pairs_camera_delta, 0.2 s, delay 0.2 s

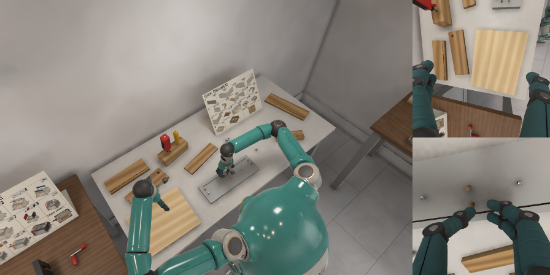R 109 204 1526, 2 60 80, -87 41 -29, 17, tips 0 -17 145, 12 17 146, -12 16 147. L -215 247 1152, 3 27 96, 60 76 -23, 126, tips 0 80 143, 12 -79 144, -12 -79 144. Base. Camera 1403, -2 -60 -80

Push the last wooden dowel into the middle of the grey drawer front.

R: position x=+0 y=+9 z=+12 rotation rx=-0.3 ry=-0.1 rz=+0.0 grip=+1 thumb thumb_x=+0 thumb_y=+0 thumb_z=+1 index index_x=+0 index_y=+0 index_z=+0 middle middle_x=+0 middle_y=+0 middle_z=+0 | L: position x=+0 y=+0 z=+1 thumb thumb_x=+0 thumb_y=+1 thumb_z=+0 index index_x=+0 index_y=+0 index_z=+0 middle middle_x=+0 middle_y=+0 middle_z=+0 | base forward=+0 left=+0 turn_left=+0.0
